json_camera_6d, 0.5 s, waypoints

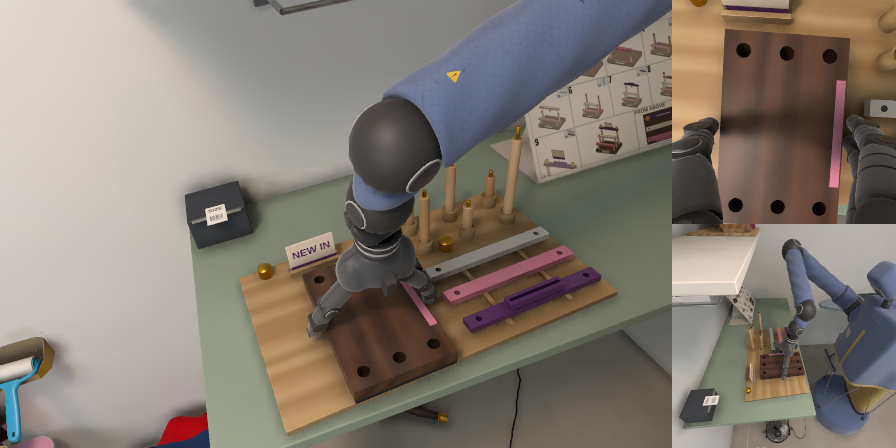R 58 131 733, 3 60 80, 93 -31 19, 152, tips 0 -97 174, 15 92 177, -15 92 177. Base. Camera 607, -12 -78 -62
{"arm": {"position": [0.058, 0.131, 0.733], "rotation": [-0.360, -0.739, 0.570, 0.933, -0.305, 0.193], "gripper": 0.152, "thumb": [0.000, -0.097, 0.174], "index": [0.015, 0.092, 0.177], "middle": [-0.015, 0.092, 0.177]}, "base": [0.000, 0.000, 0.000]}

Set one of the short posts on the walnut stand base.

{"arm": {"position": [0.052, 0.096, 0.707], "rotation": [-0.359, -0.739, 0.570, 0.933, -0.305, 0.192], "gripper": 0.152, "thumb": [0.000, -0.119, 0.157], "index": [0.015, 0.119, 0.160], "middle": [-0.015, 0.119, 0.160]}, "base": [0.000, 0.000, 0.000]}
